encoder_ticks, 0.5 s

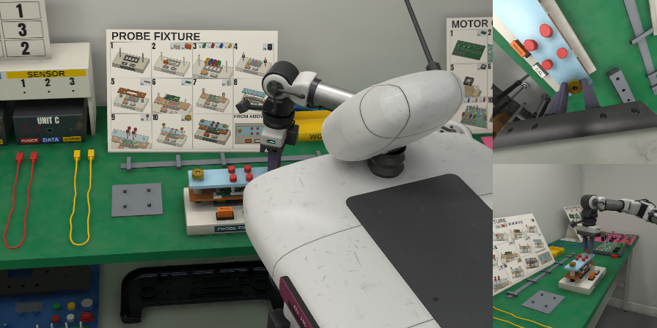R joints 66 105 -78 110 -71 95 -7, 681 -64 115, 1 1 -100, 80 -60 0, 26. Torso joints 508. Camera -642 568 1205, 74 -32 -60, -37 -93 3
2803,3247,1162,3304,1238,3128,1973,26,508

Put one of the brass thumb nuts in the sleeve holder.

2799,3232,1172,3303,1229,3143,1837,24,508
